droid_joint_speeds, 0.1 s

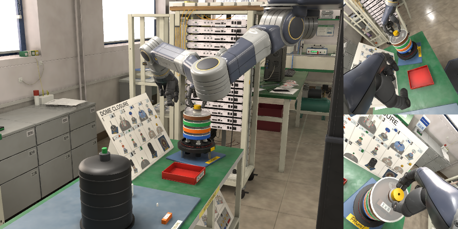R joints 48 72 -108 109 31 -67 78, 478 -142 248, -1 1 -100, 100 -1 -1, 34, tips 16 23 124, 24 71 126, 6 72 126, -10 40 66, -21 39 60. L joints 59 66 -81 91 98 -79 -47, 441 176 315, -14 -3 -99, -23 97 0, 29, tips 16 -16 107, 16 -78 107, 6 -44 74, -10 -40 66, -22 -39 60. Torso joints 770. Base. Camera -111 1341 611, 42 -87 -25, -90 -44 0

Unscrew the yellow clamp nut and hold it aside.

[-0.85, -0.33, 0.46, -0.45, -0.02, -1.65, 1.66, 0.65, 0.000, 0.000, 0.000, 0.000, 0.000, 0.000, 0.000, 0.000, 0.000, 0.000, 0.000, 0.000, 0.000, 0.000, 0.000, 0.00, 0.01, 0.01, 0.01, 0.00, 0.00, 0.01, 0.69, 0.000, 0.000, 0.000, 0.000, 0.000, 0.000, 0.000, 0.000, 0.000, 0.000, 0.000, 0.000, 0.000, 0.000, 0.000, -0.004, 0.000, 0.000, 0.00]
